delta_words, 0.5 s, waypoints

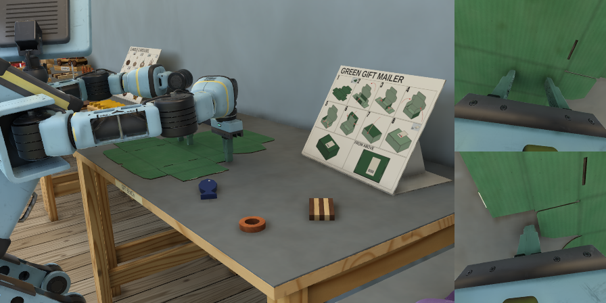R -23 455 1519, 1 100 1, -52 -1 85, 0. L -175 450 1751, 0 100 -1, -54 0 84, 60. Base. Camera 473, -2 28 96, 100 6 0

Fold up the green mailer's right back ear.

R left 9 up 1 away 11 tipnear 1 ccw 1 open 1 L right 1 down 17 away 6 B500500500
